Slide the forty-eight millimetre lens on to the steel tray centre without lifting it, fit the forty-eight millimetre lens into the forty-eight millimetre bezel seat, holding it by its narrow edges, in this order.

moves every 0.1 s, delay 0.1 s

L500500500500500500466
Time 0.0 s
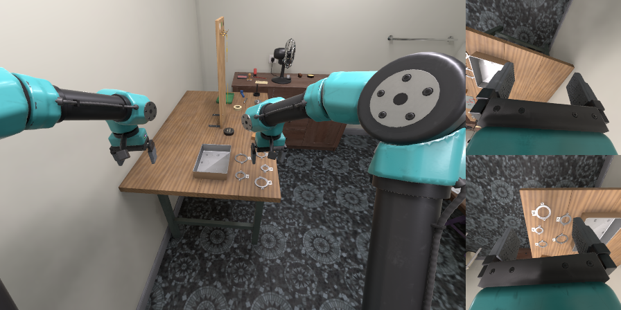C540 R532622390500600501401500490094 L421610372500600500400500490094

L502502504500498500500
L506506511500494500500
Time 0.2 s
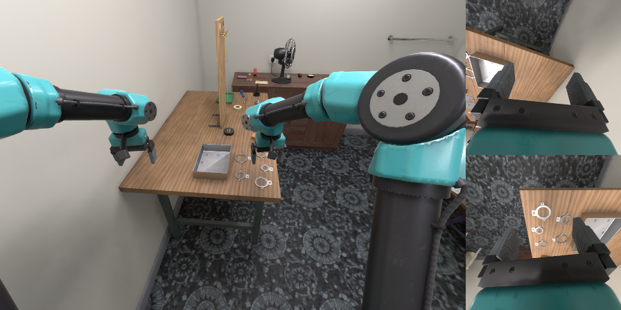C540 R532622390500600501401500490094 L421610372500600500401500490088

L511510519500490500500
L516514525500486500500
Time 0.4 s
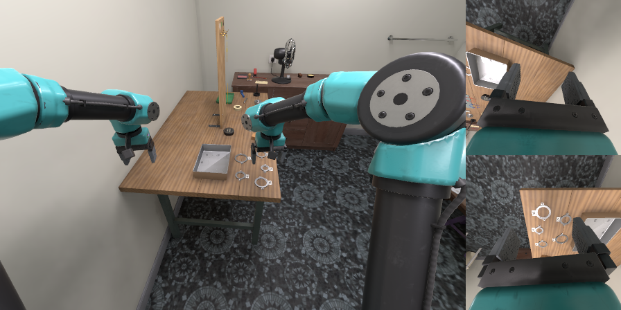C540 R532622390500600501401500490094 L423612375500600499401500484070

L518516529500484500500
L518516530500484500500
